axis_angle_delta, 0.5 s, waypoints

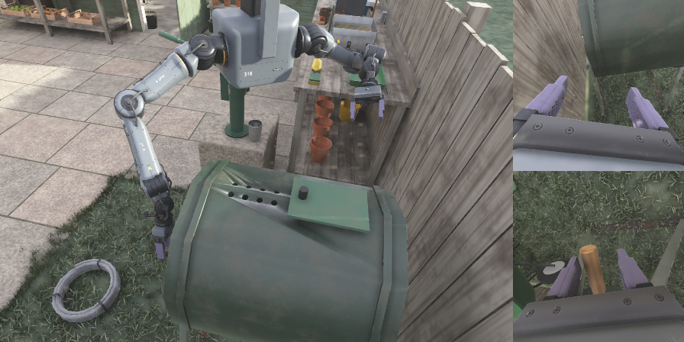R 447 -555 616, 31 -16 -94, -76 55 -34, 59. L 428 291 1028, 72 -45 -52, -66 -68 -32, 94. Base. Camera 1162 -523 1641, -66 32 -68, 40 92 4

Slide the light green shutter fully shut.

right position: -1.7 0.8 10.7; rotation: -0.47 -0.88 0.06 1.1
left position: 0.1 -0.1 0.0
base: 0.0 0.0 0.0
